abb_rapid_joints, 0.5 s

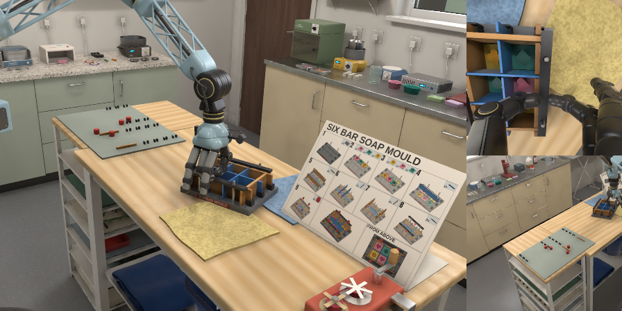R joints 16 59 -44 98 51 43 96, 537 -522 82, -2 -8 -100, -100 -1 2, 10, tips 0 -18 158, 30 95 176, 0 15 161, -30 95 176. Torso joints 628. Camera -442 -1201 681, 77 49 -40, 55 -83 5
MoveAbsJ [15.8,58.5,-43.8,97.7,51.3,42.8,95.8], vmax, fine, tool0;
g_MoveTo 10.1;
Set_thumb [0.0,-18.4,158.2];
Set_index [30.3,95.0,176.0];
Set_middle [0.0,15.1,160.6];
Set_ring [-30.3,95.1,176.0];
Set_torso [627.8];

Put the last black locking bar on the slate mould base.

MoveAbsJ [15.8,58.6,-43.7,97.6,51.3,42.8,95.8], vmax, fine, tool0;
g_MoveTo 18.7;
Set_thumb [0.0,-21.7,158.2];
Set_index [30.3,106.0,170.0];
Set_middle [0.0,19.8,160.4];
Set_ring [-30.3,106.1,170.0];
